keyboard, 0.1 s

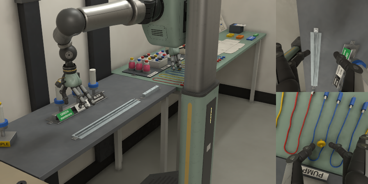R 278 770 2382, 32 94 -10, -19 -4 -98, 36, tips 0 -28 145, 23 100 132, 0 26 147, -23 102 129. L -302 655 1491, 2 100 -2, -84 3 54, 65, tips 0 42 145, 23 -103 129, 0 -41 147, -23 -103 129. Base. Camera 806, 0 38 93, 100 1 0

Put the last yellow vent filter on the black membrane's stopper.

R> f1 l1
